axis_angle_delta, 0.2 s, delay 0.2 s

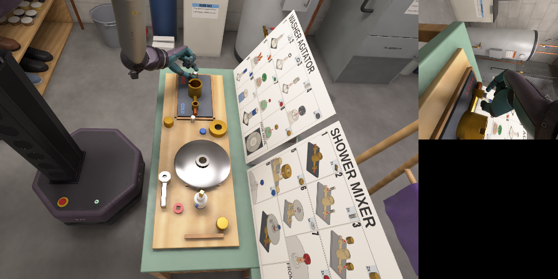R 532 93 62, 79 -12 -60, 19 98 5, 13, tips 15 27 124, 15 67 125, 7 42 70, -10 40 62, -22 40 56. Base. Camera 506 -571 668, 10 53 -84, 100 -4 9

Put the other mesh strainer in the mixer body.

position: -0.3 -0.3 1.2; rotation: 0.01 0.24 -0.97 1.3; gripper: 1.3; thumb: 0.0 0.0 0.0; index: 0.0 -0.1 0.1; middle: 0.0 0.2 0.3; ring: 0.0 0.0 0.3; little: 0.0 0.0 0.2
base: 0.0 0.0 0.0
